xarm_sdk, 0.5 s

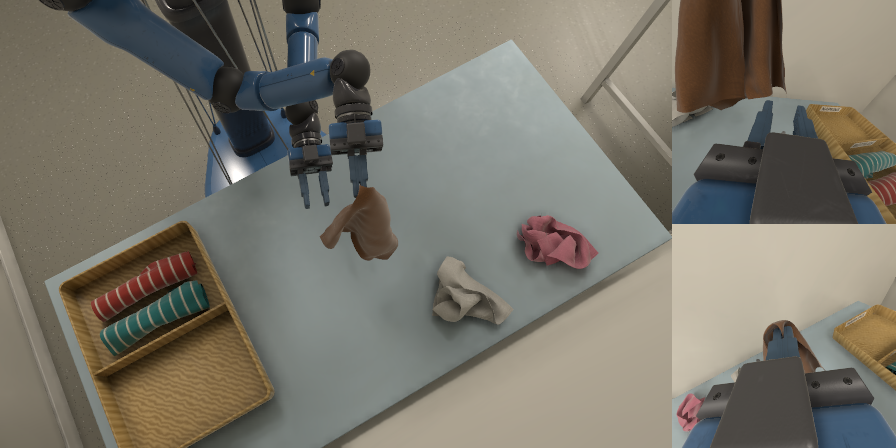R 628 69 445, 88 -41 -25, -42 -91 0, 2. L 536 11 256, 94 -34 -6, -33 -94 11, 32. Base. Camera 932 -107 1318, -29 12 -95, 49 87 -4
right.set_servo_cartesian([628.1, 68.8, 445.0, 179.1, -75.4, -24.1])
right.set_gripper_position(19)
left.set_servo_cartesian([535.6, 11.5, 255.8, 119.3, -82.7, 41.2])
left.set_gripper_position(292)
base.move(0.0, 0.0, 0.0)

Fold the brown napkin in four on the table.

right.set_servo_cartesian([628.1, 68.9, 445.1, 179.2, -75.4, -24.2])
left.set_servo_cartesian([559.0, -7.1, 259.0, 99.0, -69.9, 72.5])
left.set_gripper_position(256)
